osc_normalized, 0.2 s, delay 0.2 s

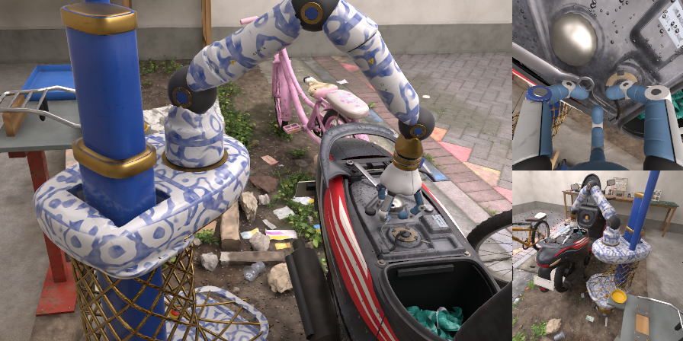R 288 -421 31, 3 8 -100, -49 -87 -8, 29, tips 0 -22 133, 19 11 132, -19 11 132. Base. Camera -696 -800 705, 68 55 -49, 64 -77 3

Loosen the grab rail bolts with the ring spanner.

[0.018, -0.015, 0.001, -0.001, 0.000, 0.016, 0.60, 0.000, 0.000, 0.000, 0.000, 0.000, 0.000, 0.000, 0.000, 0.000, 0.000, 0.000, 0.000]
